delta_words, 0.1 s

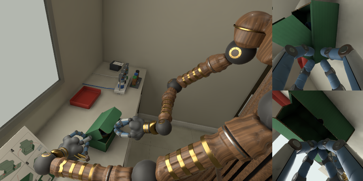R -27 700 623, -83 47 30, -35 0 -94, 8, tips 0 -14 179, 13 0 179, 0 14 179, -14 0 179. L -211 771 579, 30 49 82, 54 62 -57, 28, tips 0 24 179, 24 0 179, 0 -24 178, -23 0 179. Base. Camera 846, 6 56 83, 99 -12 0

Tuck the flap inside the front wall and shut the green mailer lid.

R right 11 up 2 near 3 tipaway 0 close 1t500500500i500500500m500500500r500500500 L right 1 down 7 tipnear 1 close 4t500500500i493508496m493504498r500500500 B500500500
